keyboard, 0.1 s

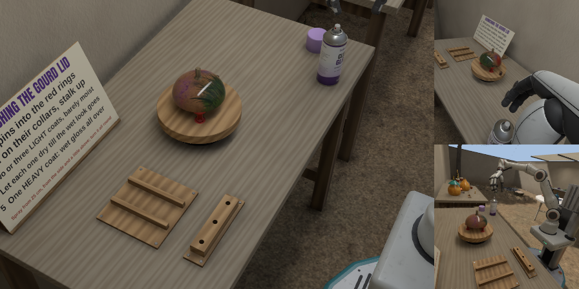R 354 863 1252, -1 95 -31, -100 0 3, 77, tips 21 17 177, 34 116 178, 9 115 178, -14 57 94, -30 56 84. Base. Camera 1920, 0 74 67, 100 0 0

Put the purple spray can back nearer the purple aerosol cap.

> d16 r5 s10 e1
